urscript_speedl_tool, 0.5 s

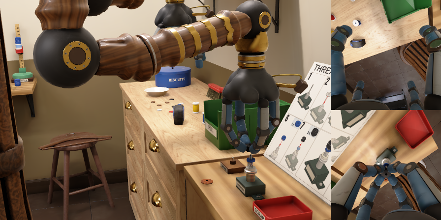R 184 327 922, 0 100 0, -96 0 -27, 18, tips 0 -18 178, 19 0 178, 0 20 178, -18 0 178. L 30 186 1362, 0 100 0, 60 0 -80, 195, tips 0 110 179, 110 0 179, 0 -110 179, -110 0 179. Camera 444, -1 25 97, 100 4 0

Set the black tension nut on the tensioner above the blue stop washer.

speedl(in_tool([0.004, -0.002, 0.005, 0.00, 0.00, -0.02]), a=5) # right
rq_move(251) # right
set_thumb([0.000, 0.000, 0.000]) # right
set_index([0.000, 0.000, 0.000]) # right
set_middle([0.000, 0.000, 0.000]) # right
set_ring([0.000, 0.000, 0.000]) # right
speedl(in_tool([0.000, 0.000, 0.000, 0.00, 0.00, 0.00]), a=5) # left
rq_move(0) # left
set_thumb([0.000, 0.000, 0.000]) # left
set_index([0.000, 0.000, 0.000]) # left
set_middle([0.000, 0.000, 0.000]) # left
set_ring([0.000, 0.000, 0.000]) # left
